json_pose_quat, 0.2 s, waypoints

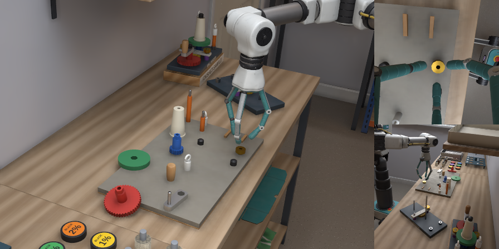R 496 -110 71, 1 0 -100, -93 37 -1, 39, tips 0 -26 199, 23 13 199, -22 13 200. Base. Camera 55 1030 746, 42 -78 -47, -87 -50 6
{"arm": {"position": [0.496, -0.110, 0.071], "rotation": [0.003, -0.560, 0.828, -0.004], "gripper": 0.039, "thumb": [0.000, -0.026, 0.199], "index": [0.023, 0.013, 0.199], "middle": [-0.022, 0.013, 0.200]}, "base": [0.000, 0.000, 0.000]}

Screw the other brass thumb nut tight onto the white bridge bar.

{"arm": {"position": [0.494, -0.106, 0.071], "rotation": [0.003, -0.561, 0.828, -0.002], "middle": [-0.022, 0.014, 0.200]}}
